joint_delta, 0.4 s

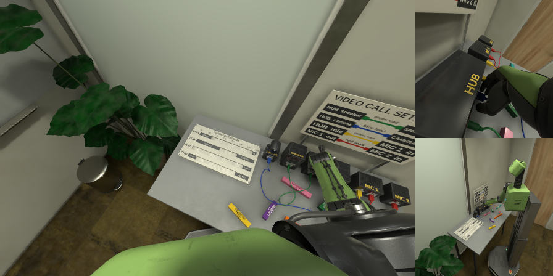R joints 6 36 49 -69 121, 310 -599 36, 11 -8 -99, -60 -80 0, 28, tips 15 25 124, 24 68 125, 6 69 125, -10 41 66. Torso joints 932. Base. Head -9 57. Camera 119 -11 845, 53 -8 -84, -15 -99 0

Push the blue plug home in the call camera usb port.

R395525692382554498t499500500i500500500m501498500r500500500 B500500500 E501500
